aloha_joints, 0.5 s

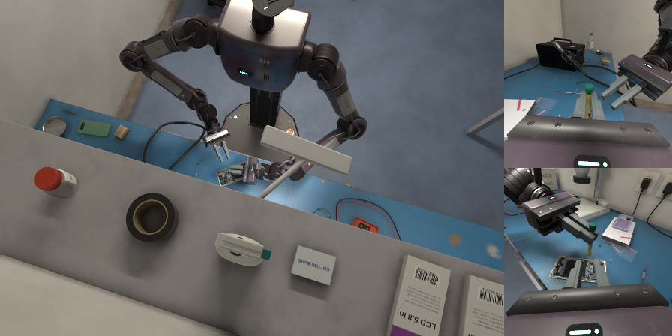R joints 37 62 -103 126 31 -24 33, 388 -60 106, 68 56 -47, 69 -71 14, 22. L joints 19 41 -47 98 -37 19 27, 437 -22 128, 15 -96 -23, -99 -15 0, 8. Torso joints 747. Base. Camera 782 179 1459, -27 -8 -96, -29 96 0
[0.323, 0.711, -0.812, 1.711, -0.647, 0.327, 0.475, 0.07, 0.654, 1.086, -1.802, 2.198, 0.541, -0.418, 0.581, 0.20, 0.747, 0.000, 0.000, 0.000]

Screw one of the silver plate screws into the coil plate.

[0.322, 0.710, -0.813, 1.708, -0.648, 0.327, 0.474, 0.00, 0.562, 0.973, -1.777, 2.036, 0.697, -0.249, 0.697, 0.20, 0.747, 0.000, 0.000, 0.000]
